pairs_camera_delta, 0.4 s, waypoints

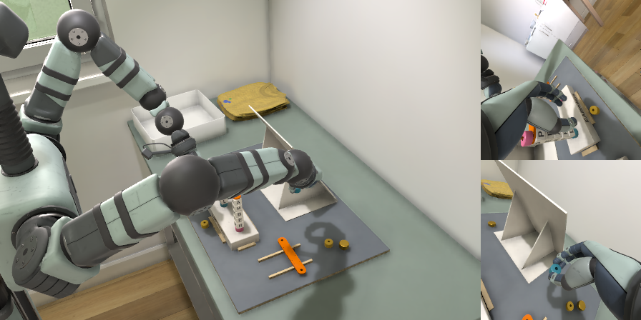R 135 64 1128, -21 58 79, 73 -45 52, 15, tips 12 27 104, 20 54 105, 5 55 105, -8 35 48. L -99 87 1189, 19 75 64, -54 -46 70, 34, tips 12 -16 104, 20 -63 105, 5 -63 105, -8 -34 55. Base. Camera 1629, -7 -81 -58

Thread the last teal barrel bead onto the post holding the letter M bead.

R: position x=-84 y=-28 z=-34 rotation rx=-1.1 ry=-9.9 rz=-6.8 grip=-15 thumb thumb_x=+2 thumb_y=+15 thumb_z=-5 index index_x=-1 index_y=-8 index_z=-2 middle middle_x=-1 middle_y=-7 middle_z=-2 ring ring_x=+0 ring_y=+1 ring_z=-1 | L: position x=+2 y=+51 z=+29 rotation rx=+1.3 ry=+10.4 rz=+5.3 grip=+1 thumb thumb_x=+0 thumb_y=+0 thumb_z=+0 index index_x=+0 index_y=-1 index_z=+0 middle middle_x=+0 middle_y=+0 middle_z=+0 ring ring_x=+0 ring_y=-1 ring_z=+0 | base forward=+0 left=+0 turn_left=+0.0
